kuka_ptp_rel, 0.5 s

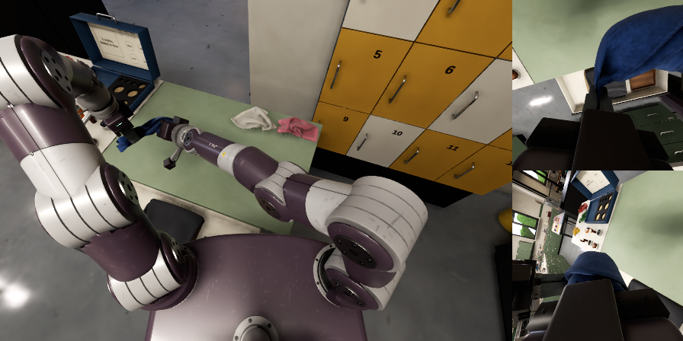R joints -48 19 94 2 -123 0 174, 491 293 505, 60 67 -43, 25 -67 -70, 9. L joints 28 28 6 97 7 47 -80, 448 377 513, 7 -6 -100, -74 -68 -1, 8. Torso joints 884. Base. Head 0 60. Camera 9 3 1070, 50 0 -87, 0 -100 0

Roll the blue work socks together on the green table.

R: PTP_REL {A1 0.00, A2 -0.04, A3 -0.71, A4 1.10, A5 37.30, A6 0.16, A7 -0.10}
R: GRIP(0.4)
L: PTP_REL {A1 -0.83, A2 -0.80, A3 1.16, A4 1.76, A5 4.73, A6 -2.94, A7 0.97}
L: GRIP(5.0)
